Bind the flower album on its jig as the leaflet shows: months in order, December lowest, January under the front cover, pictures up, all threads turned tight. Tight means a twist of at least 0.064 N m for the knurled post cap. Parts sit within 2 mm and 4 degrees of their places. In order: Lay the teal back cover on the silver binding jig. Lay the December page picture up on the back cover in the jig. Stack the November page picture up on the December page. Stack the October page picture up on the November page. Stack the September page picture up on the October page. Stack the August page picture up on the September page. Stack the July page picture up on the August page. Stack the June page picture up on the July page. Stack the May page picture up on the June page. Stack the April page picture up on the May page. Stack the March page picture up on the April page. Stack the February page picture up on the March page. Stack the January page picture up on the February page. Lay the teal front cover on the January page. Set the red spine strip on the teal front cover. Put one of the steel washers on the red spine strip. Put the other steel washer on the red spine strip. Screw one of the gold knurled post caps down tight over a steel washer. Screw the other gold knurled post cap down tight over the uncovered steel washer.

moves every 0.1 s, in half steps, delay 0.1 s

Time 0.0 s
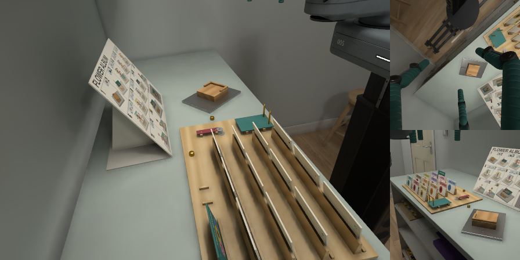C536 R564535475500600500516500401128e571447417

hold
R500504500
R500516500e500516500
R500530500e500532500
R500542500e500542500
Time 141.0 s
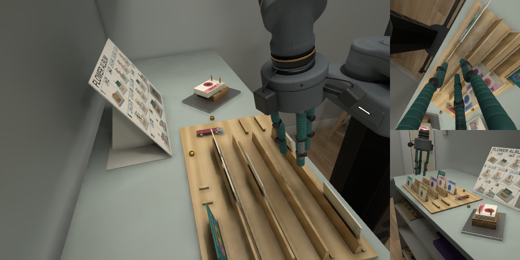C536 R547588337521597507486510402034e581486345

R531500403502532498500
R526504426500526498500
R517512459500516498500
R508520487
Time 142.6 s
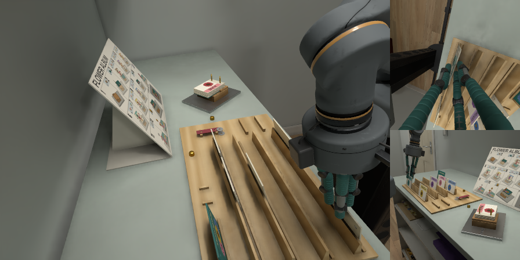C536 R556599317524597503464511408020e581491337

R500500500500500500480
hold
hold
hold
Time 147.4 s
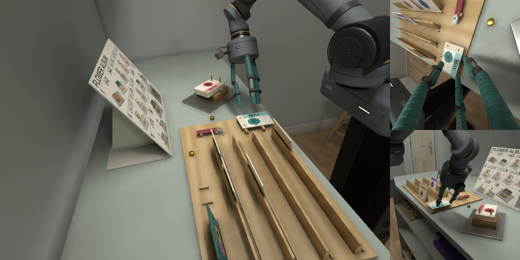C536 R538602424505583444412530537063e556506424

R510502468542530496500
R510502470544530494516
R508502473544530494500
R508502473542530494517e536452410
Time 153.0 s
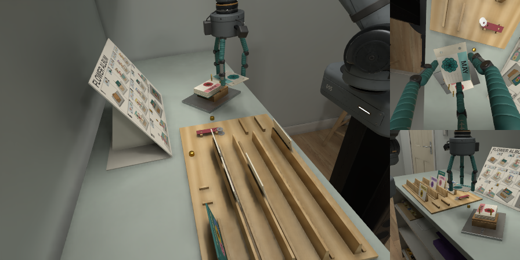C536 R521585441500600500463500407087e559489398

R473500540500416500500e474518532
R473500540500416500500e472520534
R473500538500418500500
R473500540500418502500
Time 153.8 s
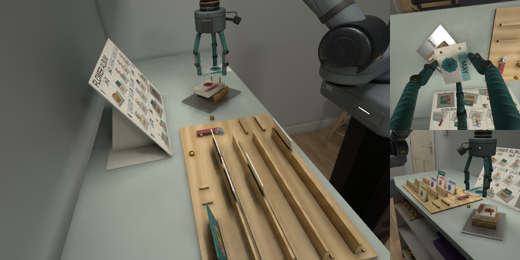C536 R510585458500600500577500437087e548495413

R478522529500436502500
R487542520500456502500
R493544511500478502500e491528511
R498534502
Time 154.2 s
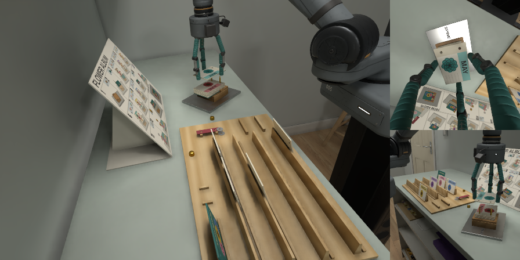C536 R506592464500600499597500475087e542500421

R500518500
R500506500502500500500
hold
hold
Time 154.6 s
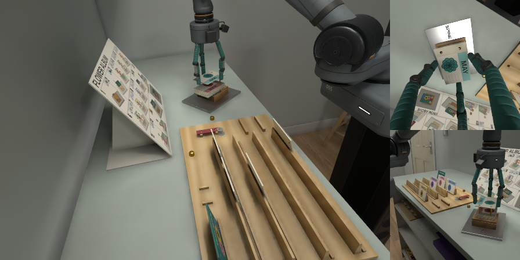C536 R505594464500600500597500475087e542501421

hold
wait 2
R498504500
R498508498498498500500
R498516498
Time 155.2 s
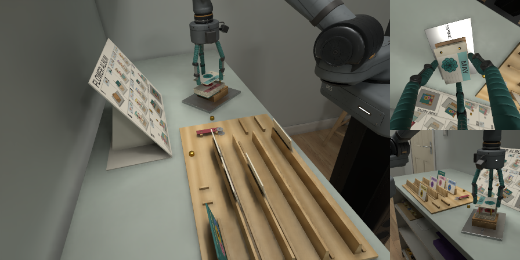C536 R505595464500600500597500475087e542501421

R498522500500500500500
R500528500
R500528500
R500518500
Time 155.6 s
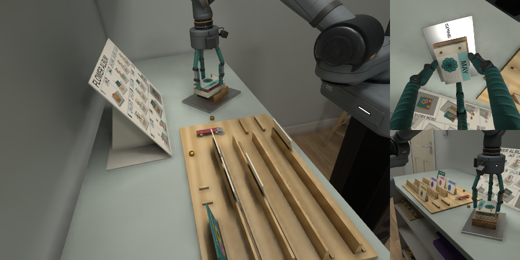C536 R505600464500600499597500476087e541503422

hold
hold
hold
R500500500500500500511
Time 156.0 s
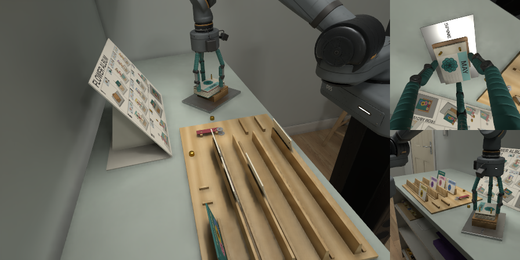C536 R505601464500600500597500476087e541504422

hold
hold
hold
hold
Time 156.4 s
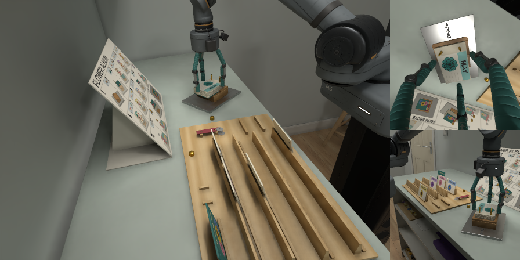C536 R505601464500600500597500476098e541504422

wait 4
R500478500
R501456496500504500495
R500448468502514498500
R501454435504526497488
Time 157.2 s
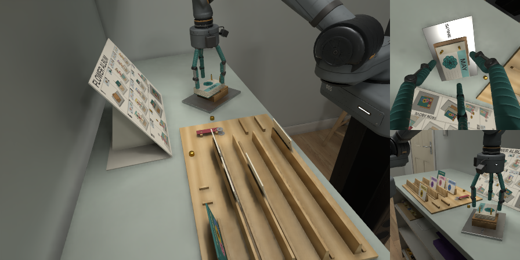C536 R505597464500600500597500474098e542502421

R501470403505536495500
R500488383505544495491
R502498377505548495500
R502498379507550495488
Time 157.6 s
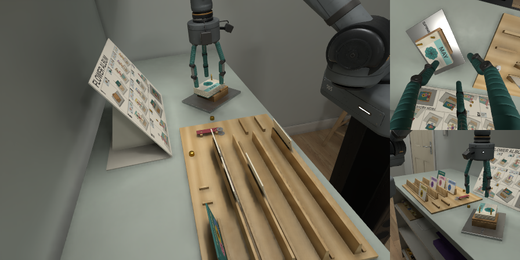C536 R505590445502600503587500451083e545495405

R502498377507550493500e511494418
R502498377505548493488e510502424
R502498377505548495500
R502496379505548495489
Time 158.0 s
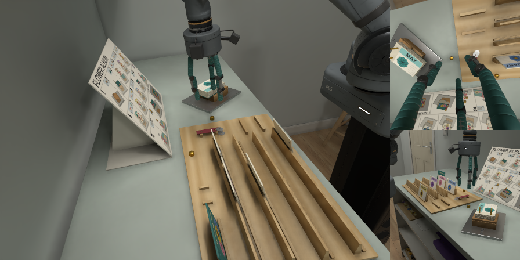C536 R505589414509599507559501420064e549493383

R500498377505548495500
R500498377505550495489
R502498377505550495500
R502498377505548495488
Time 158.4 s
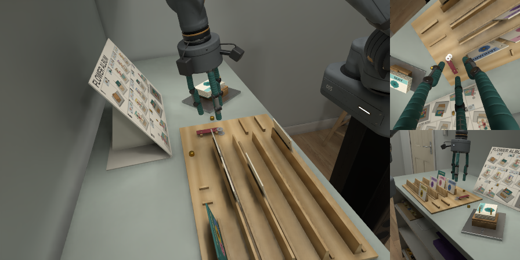C536 R505589391514599508531503405053e549494372

R500498377505548495500e492520443
R500498377505548495489e490524443
R502498379506548497500e488526443
R501498385504546497493
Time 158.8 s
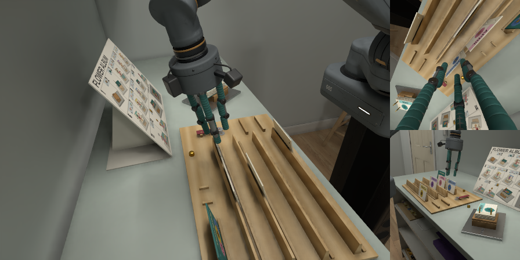C536 R505588364521598507495508400038e547498359

R501500403504540497500
R500504427502530498500
R503514459500516498500
R504520487498506500500
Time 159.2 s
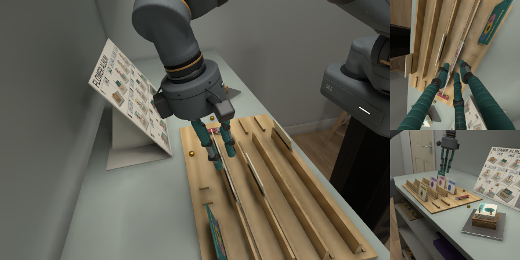C536 R505588342524597505466513407031e544503349

R504514499
hold
hold
hold
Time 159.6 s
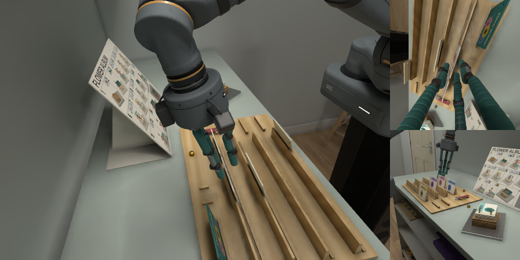C536 R506591340525597503464512408031e544504349

hold
R502518500
R504536499502500500489
R508540501502500502500
R510530503
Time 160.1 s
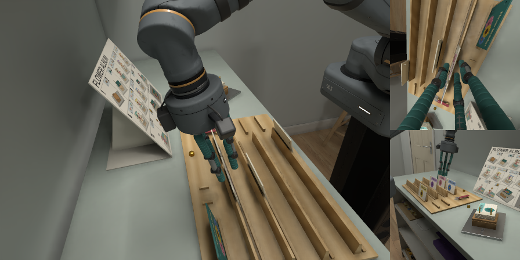C536 R506596340525597504464513408028e544506348

R508516503498500502500
hold
hold
R500500498500500500480
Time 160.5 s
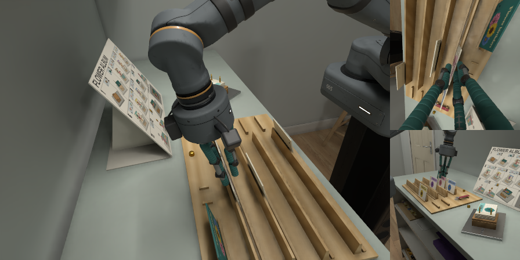C536 R508599341523597503463512408020e545506348

hold
hold
hold
hold
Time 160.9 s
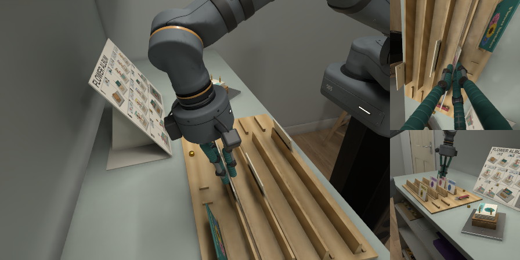C536 R508599341523597503463512408009e545506348

hold
hold
hold
hold
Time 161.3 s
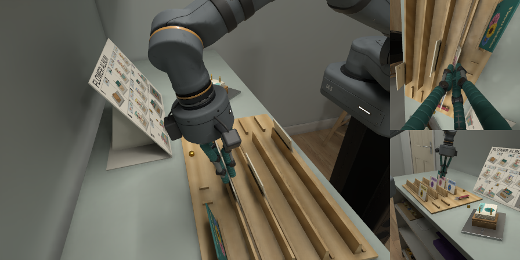C536 R508599341524597503463512408007e545506348

hold
R500480500
R500456500
R500428500
R503412506500502498500
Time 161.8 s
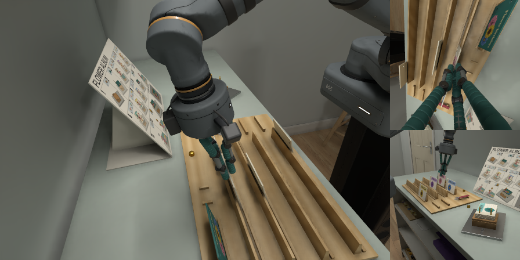C536 R507595341523597503463512408007e546504348

R514420532497518494500e516466530
R529444563492538489500
R540472587488552483500
R544494603487560482500
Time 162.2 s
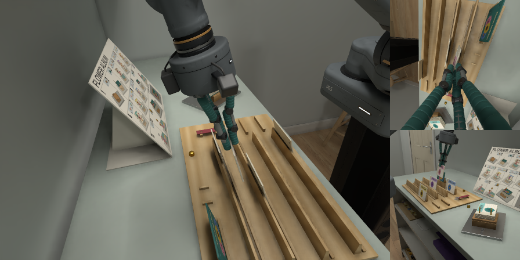C536 R512578350527596495447510416007e551494359

R547506607487564480500
R547506607487564482500
R546506605489564481500
R544506605489562481500
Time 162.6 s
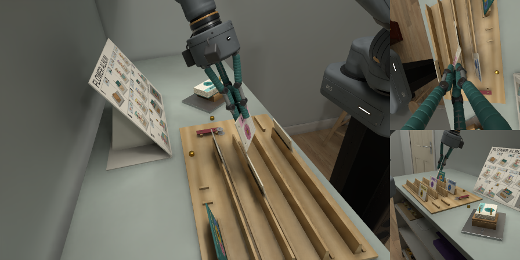C536 R522578373531591471415512448007e553492378

R542506605487562482500e511512593
R542506605487562482500
R544506605487562482500
R540510604490562483500
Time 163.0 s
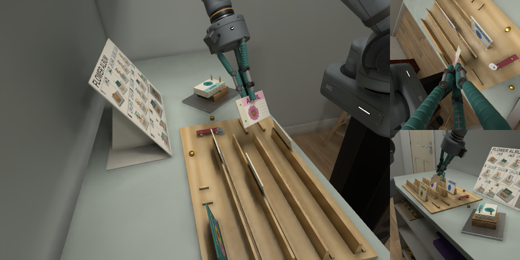C536 R530579393524584451403520486007e555494394

R535530592490554485500
R530554575492542487500
R516570542497524492500
R504574514500508498500
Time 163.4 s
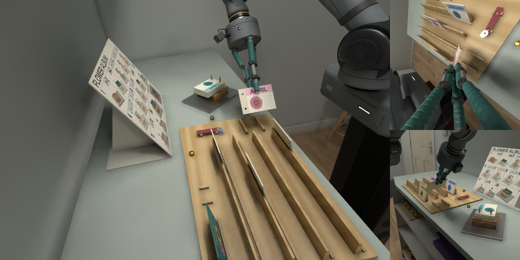C536 R539586412510577437408531523007e558499415

R500560500
R500538500504500501510
R500518500504500501507
hold
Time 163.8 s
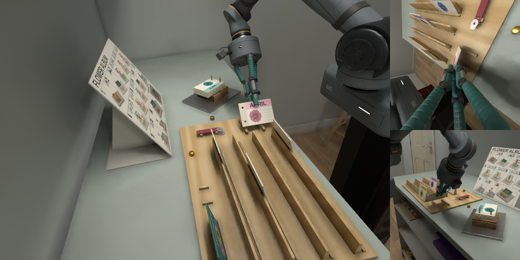C536 R539599414509576436409532526012e557506420

hold
R498502502500500500507
R498510514
R496520527500500500513
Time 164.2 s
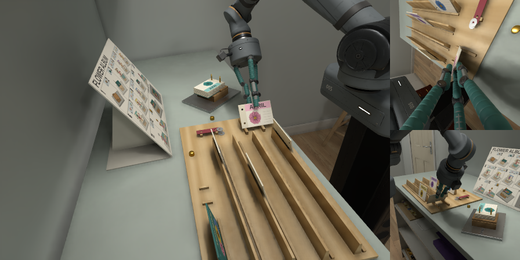C536 R539600414509577436409532526015e557507420

R494530531e491532525
R496536529500500500506
R496532529
R496518531502500500514
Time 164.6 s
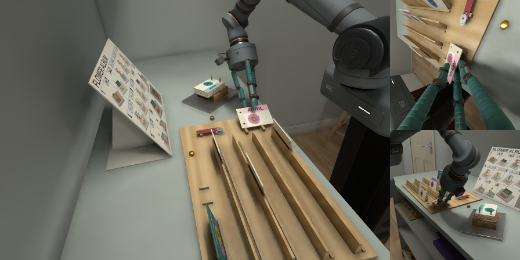C536 R538606420509576436409532526031e555513426

R497490525
R498466514504502501521
R500466502512508500500
R505478489520514497517
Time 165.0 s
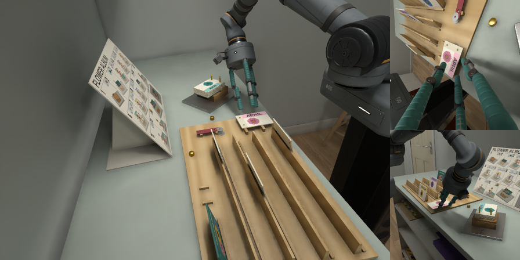C536 R538604426508577437409532527052e554513428

R507490477530522496500
R508498471538528495519
R510502468542530494500
R510502470544530494515e544436405
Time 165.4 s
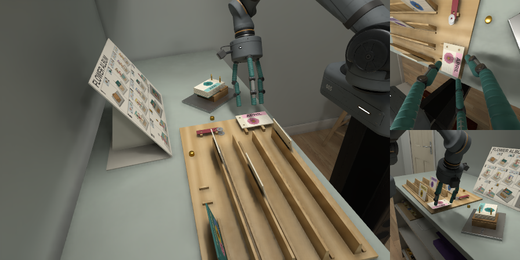C536 R539602421501590457417525551079e566499408

R508502473544530494500e534434409
R508504473542528494517e529444413
R508504473538526495500
R507504477534522495500
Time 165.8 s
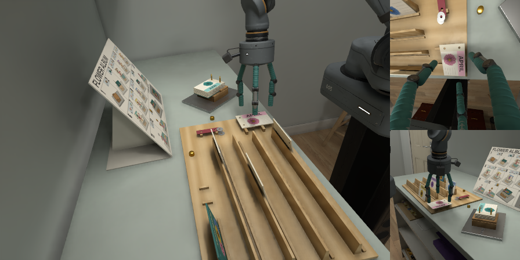C536 R541603414499599488432508573100e572488389

R504510487520514497500
R501518496
R500514502
hold
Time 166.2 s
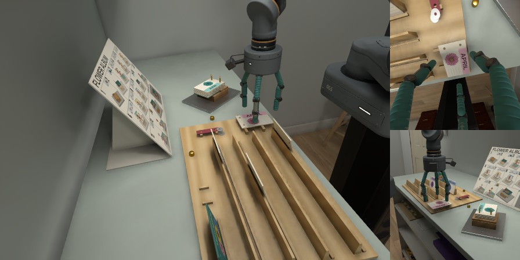C536 R542605412500600500439500579100e573487385

R500500500
hold
hold
R496516503502500500500
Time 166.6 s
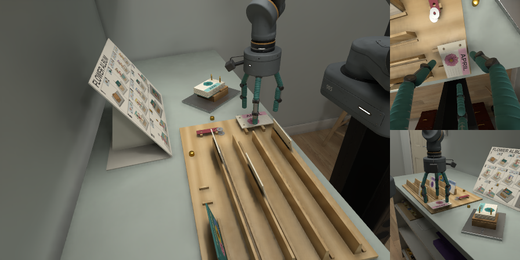C536 R542605412500600500439500579100e573487386

R494530503502500502495
R492532501
R494524501
R496512501500500500500
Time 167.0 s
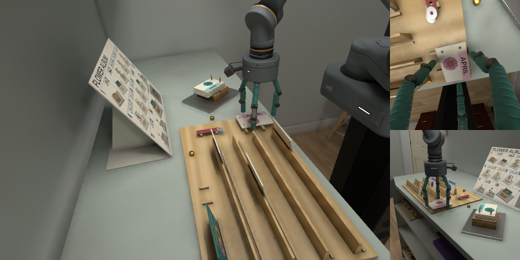C536 R541611412500600500439499579095e569491388

hold
R500500500
R500500500500500500481
hold
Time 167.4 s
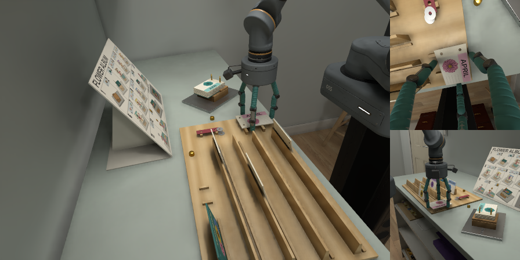C536 R540612412500600501439499579095e569491388

hold
hold
hold
hold
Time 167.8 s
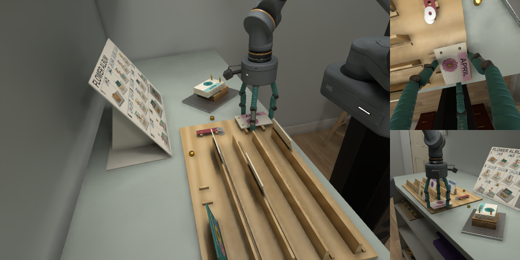C536 R540612412500600501439500579088e569491388

hold
hold
R500484500
R500462500
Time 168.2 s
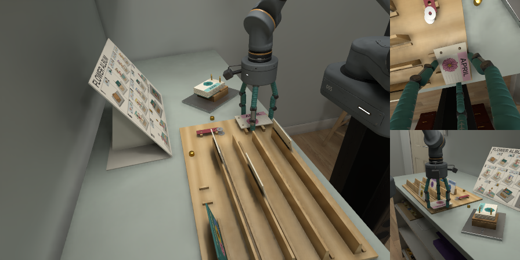C536 R540612412500600500439500579087e570490388

R500438500
R500422500
R500416500
R502420500
